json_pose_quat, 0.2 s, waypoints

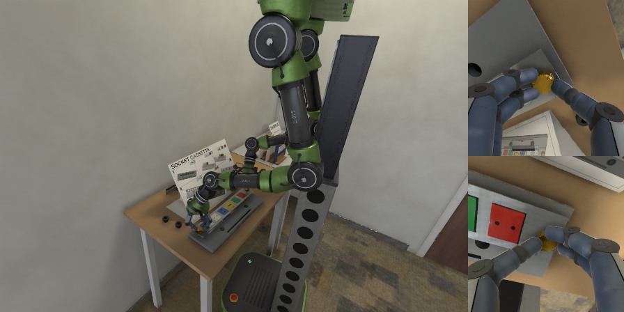R 220 -100 870, 1 -2 -100, 23 -97 3, 10, tips 0 -13 140, 12 8 143, -12 20 145. L 296 268 865, -2 -2 -100, 74 67 -2, 13, tips 0 15 144, 12 -17 146, -12 -14 146. Base. Camera -80 851 1568, 34 -82 -46, -91 -41 6
{"right": {"position": [0.220, -0.100, 0.870], "rotation": [0.012, 0.993, 0.114, 0.005], "gripper": 0.010, "thumb": [0.000, -0.013, 0.140], "index": [0.012, 0.008, 0.143], "middle": [-0.012, 0.020, 0.145]}, "left": {"position": [0.296, 0.268, 0.865], "rotation": [0.005, -0.407, -0.913, 0.011], "gripper": 0.013, "thumb": [0.000, 0.015, 0.144], "index": [0.012, -0.017, 0.146], "middle": [-0.012, -0.014, 0.146]}, "base": [0.000, 0.000, 0.000]}

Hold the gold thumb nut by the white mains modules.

{"right": {"position": [0.216, -0.100, 0.868], "rotation": [0.012, 0.909, 0.416, 0.004], "gripper": 0.014, "thumb": [0.000, -0.018, 0.143], "index": [0.012, 0.012, 0.145], "middle": [-0.012, 0.020, 0.146]}, "left": {"position": [0.294, 0.269, 0.865], "rotation": [0.007, -0.412, -0.911, 0.011], "gripper": 0.000, "thumb": [0.000, -0.010, 0.133], "index": [0.012, 0.011, 0.132], "middle": [-0.012, 0.003, 0.138]}}
